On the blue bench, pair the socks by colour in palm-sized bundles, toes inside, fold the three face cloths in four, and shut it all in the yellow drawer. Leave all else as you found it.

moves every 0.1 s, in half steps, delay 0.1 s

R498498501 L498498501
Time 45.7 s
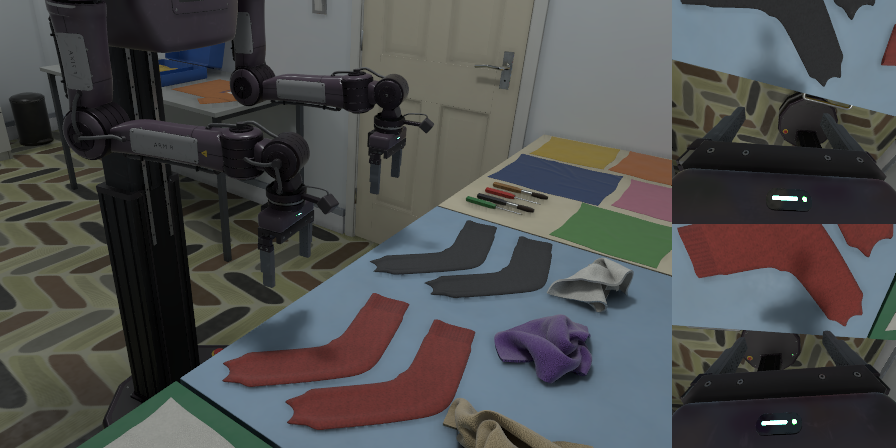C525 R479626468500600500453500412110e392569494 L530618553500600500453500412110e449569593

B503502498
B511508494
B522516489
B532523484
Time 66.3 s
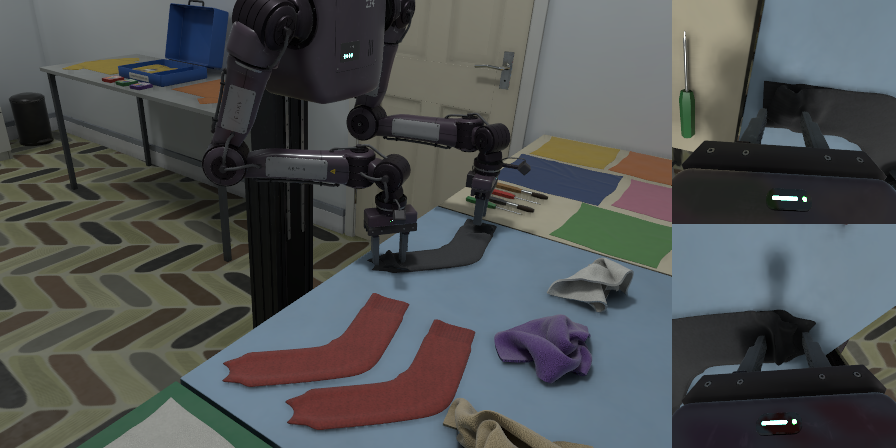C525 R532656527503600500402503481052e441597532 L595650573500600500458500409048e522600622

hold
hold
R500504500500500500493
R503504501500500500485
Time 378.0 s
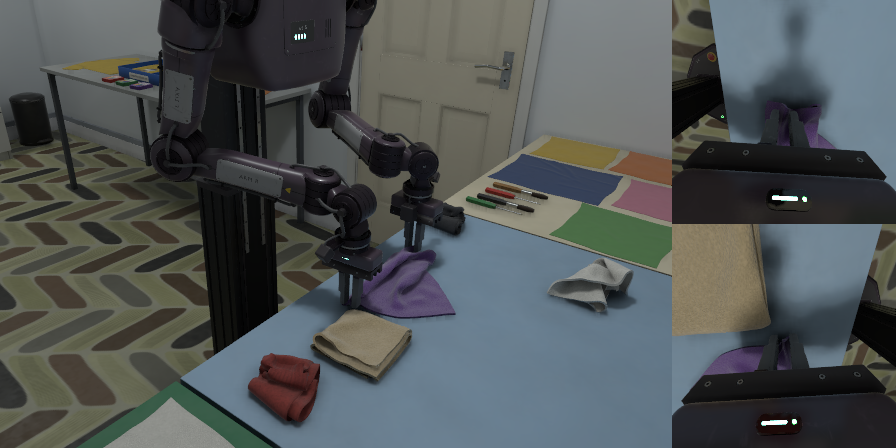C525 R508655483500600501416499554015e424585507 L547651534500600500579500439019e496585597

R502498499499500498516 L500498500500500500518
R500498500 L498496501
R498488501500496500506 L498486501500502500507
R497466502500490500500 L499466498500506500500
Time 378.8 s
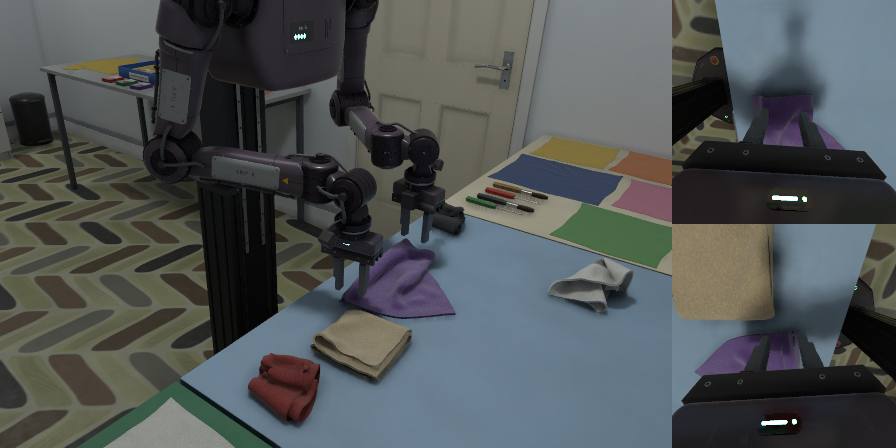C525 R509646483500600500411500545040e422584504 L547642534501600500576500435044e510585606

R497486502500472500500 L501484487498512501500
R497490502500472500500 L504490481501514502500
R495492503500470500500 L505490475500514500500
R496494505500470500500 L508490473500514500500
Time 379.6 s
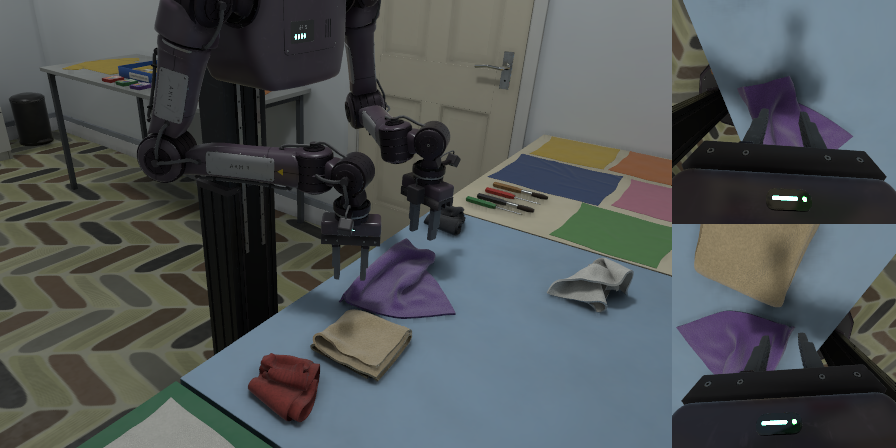C525 R508640485500600500400500504040e419584503 L550636524500600501561500421044e519585600

R497496507500472500500 L507496461500514500500
R496496505500472500500 L508496463499514498500
R498498504500476500500 L506496469499510498500
L503498486500504500500e488502489
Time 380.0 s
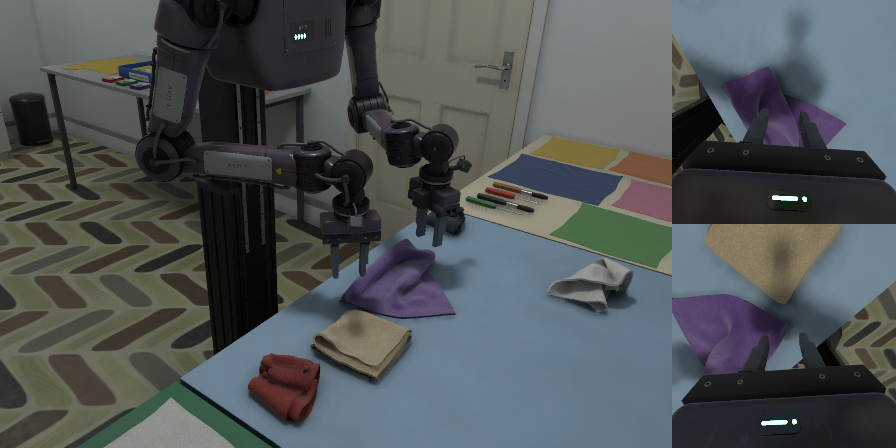C525 R507640486500600500402500481043e419583504 L552635515500600500552500415044e520586592

Le473504504
Le471504508
Le475502505
Le478502503
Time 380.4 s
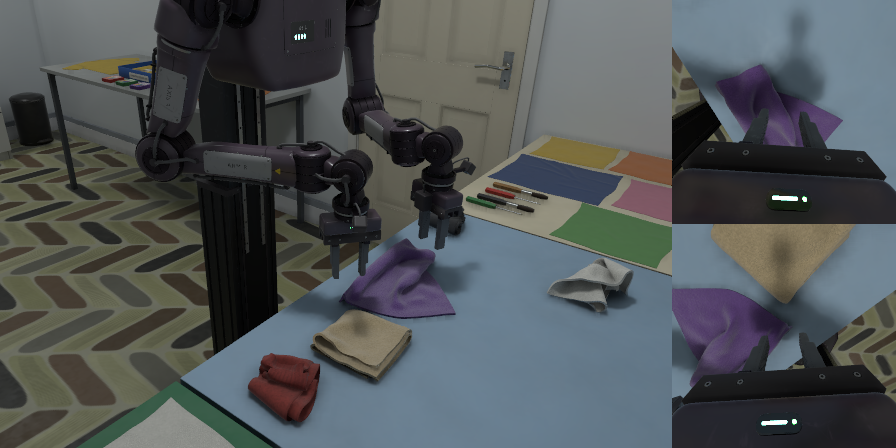C525 R507640486500600500403500476043e419584504 L553635513500600501551501414044e516587592

Le479502502
Le478500500
R499498503 L498498501
R499498503500498500500 L498498501e482500495
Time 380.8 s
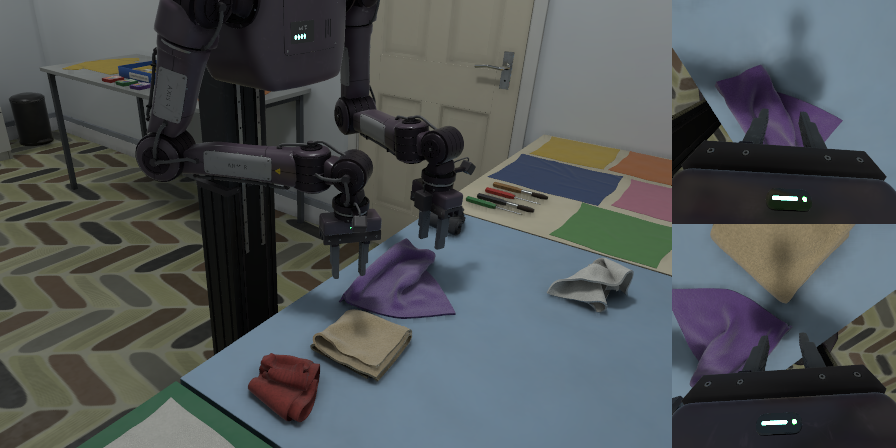C525 R507640486500600500403500476043e419583504 L553635513500600500551500414044e512587592

R498498504500490500500 L500498490500504500500e487502485
R496498505500478500500 L504498473500510500500
R496500505500470500500e500500507 L505500465500514500500
R496500505500468500500 L505500465498514501500
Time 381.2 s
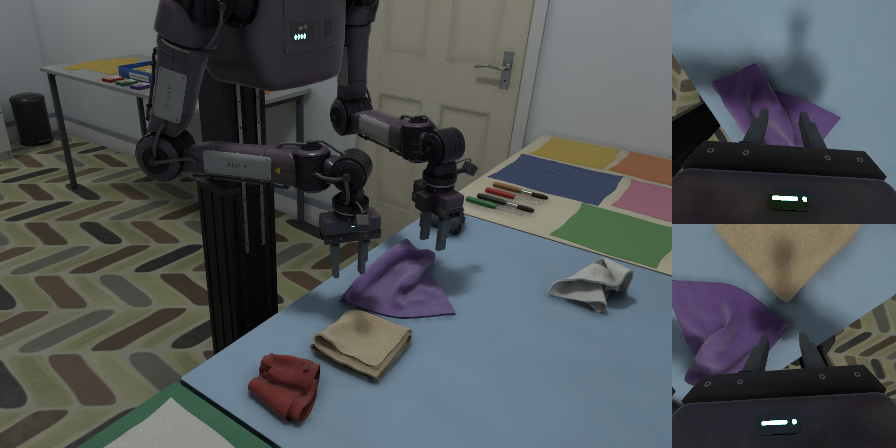C525 R507639487500600500405500468043e419583504 L553635510500600501548500412044e510587589

R497500507500468500500 L503502466497514499500
R496500508500468500500 L502504464499514498500
R496502508500468500500 L502506464500514500500
R496504508500468500500 L502508464500514500500
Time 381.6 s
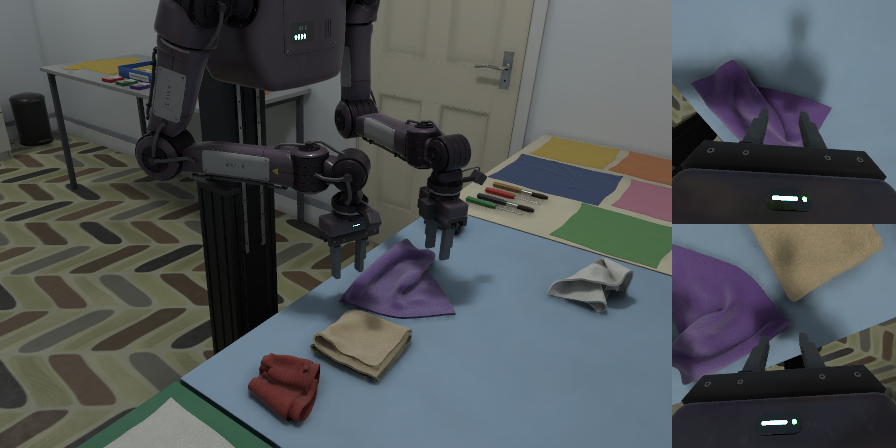C525 R507640488500600500416500446043e418583505 L554636502500600500538500407044e513587583

R496504508500468500500 L501510463500514500500
R497504507499466498500 L501510463500516500500
R497504507499466498500 L501512463499514498500
R496506508500468500500 L500514461497514499500
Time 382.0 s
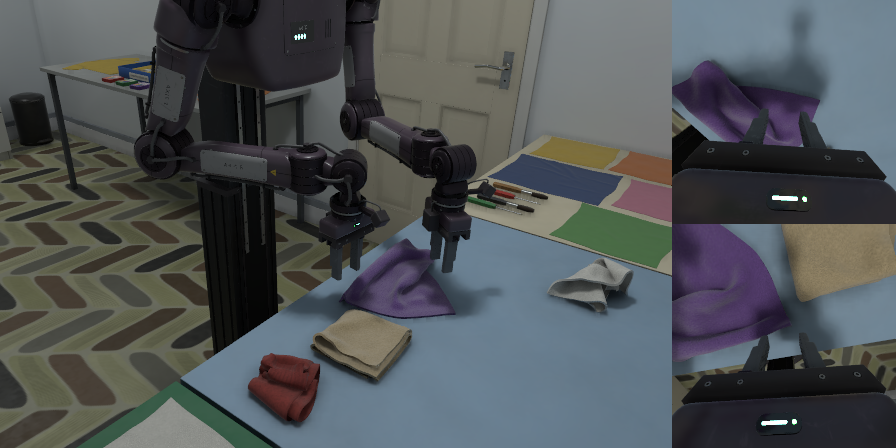C525 R506641489500600500433500426043e417583506 L555638493500600501527501404044e516585575

R494506509500468500500 L500514461498514501500
R494506509500468500500 L500514461500514500500
R496504505500478500500 L501510473499510498500
hold
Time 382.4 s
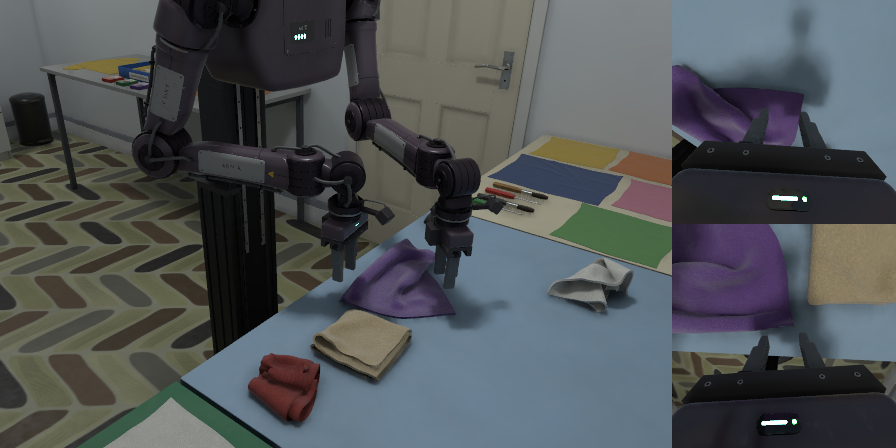C525 R505642490500600500453500411043e417583506 L555642484500600500516500401044e519583567

hold
R501498504498500501500
L499500503
R498500501500500500500
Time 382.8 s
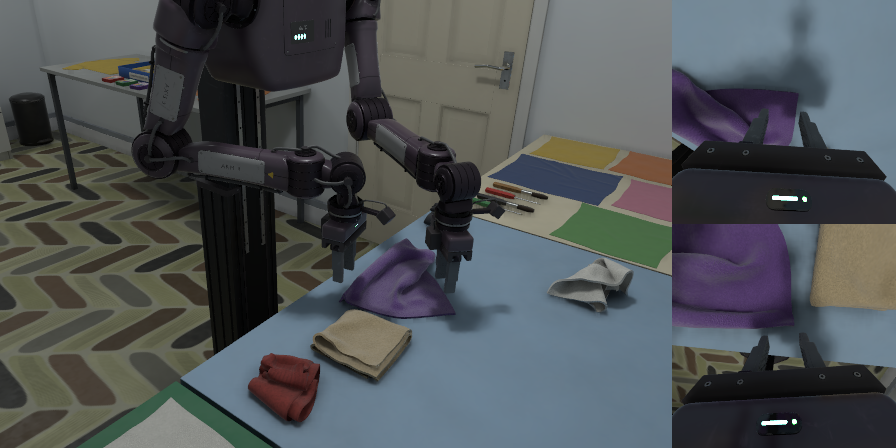C525 R505642491500600500457500410043e417583506 L555642483500600500515500401044e519582566

hold
hold
R498518508500504500500 L502518503500502500500
R496544519500508500500 L509546506500504500500
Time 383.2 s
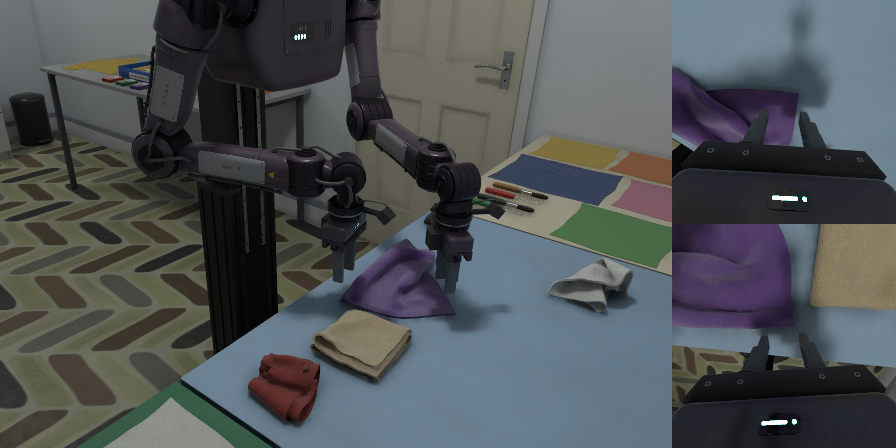C525 R505643491500600500457500410043e417583506 L555642483500600500515500401044e519582566

R497552517 L509556506500504500500
R502544506 L503546505
R503534501 L499532503
R503528501 L498522501500500500495
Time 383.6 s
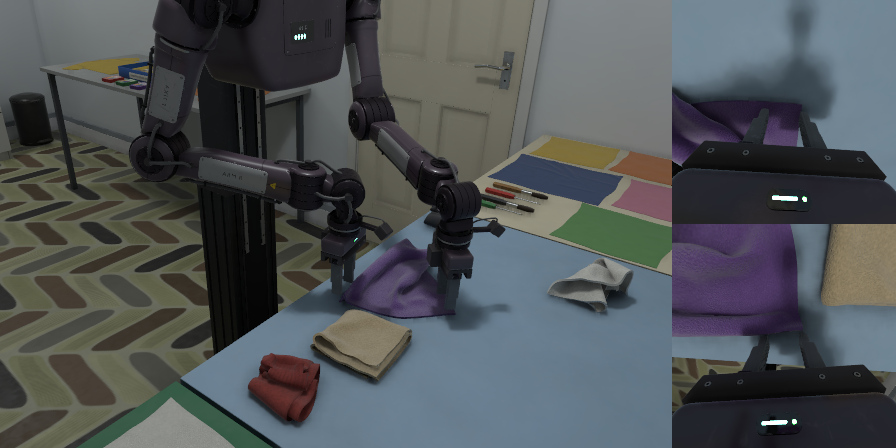C525 R505653493500600500454500411043e417583502 L557653483500600500512500401044e520582565

R503516501 L499512503
L499504503500500500490
R497504502 L499504506
R493504505 L499504506500500500490
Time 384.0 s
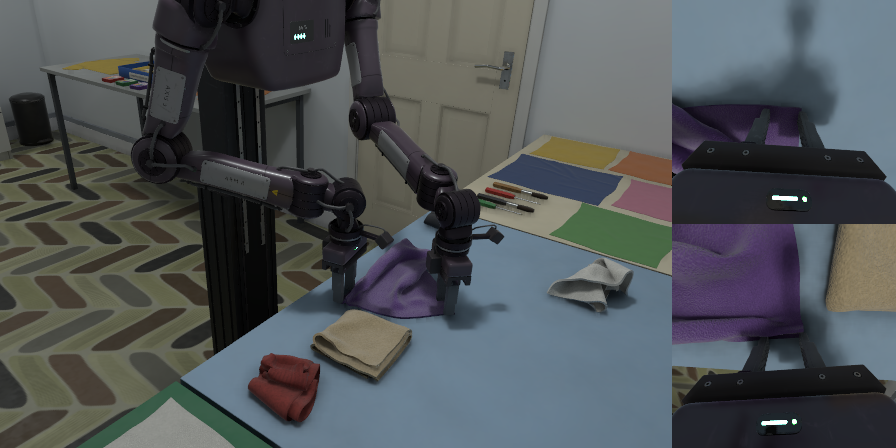C525 R506656493500600500454500411043e418583501 L557656483500600500512500401034e521581564

R490502507 L499504506500500500490
R487502509 L497504507500500500497
R484504509
R484504509 L498504508500500500493
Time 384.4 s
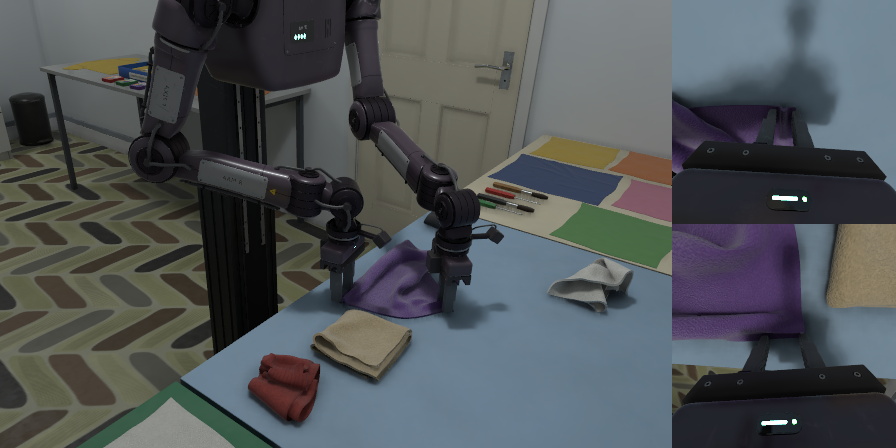C525 R504656494500600500454500411043e416583500 L557656484500600500512500401021e521582565

R484502509
R484502509 L498504508500500500495
R484504509
R484504509 L497504507500500500497
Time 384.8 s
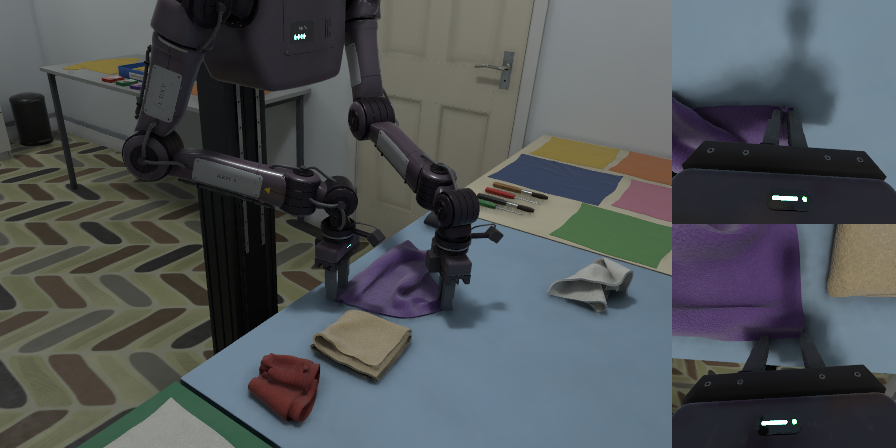C525 R502656495501600500454500411043e414582500 L557656484500600500512500401010e520582566

R484502509 L497504507
R484502509 L498504508
R487504509
R490504507 L498504508
